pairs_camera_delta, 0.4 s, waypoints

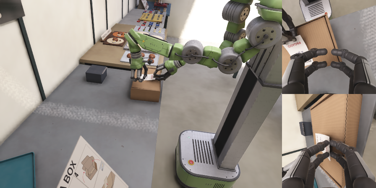R 97 -119 1192, -77 40 49, 61 68 40, 0, tips 19 -7 147, 18 8 147, -18 10 147, -18 -7 146. L -2 -83 1091, 16 81 56, -43 57 -70, 8, tips 18 12 130, 18 -12 130, -18 -12 130, -18 12 131. Base. Camera 697, 7 -81 -58

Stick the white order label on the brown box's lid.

R: position x=+2 y=-4 z=-3 grip=+37 thumb thumb_x=+0 thumb_y=-18 thumb_z=+0 index index_x=+0 index_y=+23 index_z=-2 middle middle_x=+0 middle_y=+16 middle_z=-1 ring ring_x=+0 ring_y=-18 ring_z=+0 | L: position x=+0 y=+0 z=+0 rotation rx=-0.2 ry=+0.3 rz=-0.4 thumb thumb_x=+0 thumb_y=+0 thumb_z=+0 index index_x=+0 index_y=+0 index_z=+0 middle middle_x=+0 middle_y=+0 middle_z=+0 ring ring_x=+0 ring_y=+0 ring_z=+0 | base forward=+0 left=+0 turn_left=+0.0
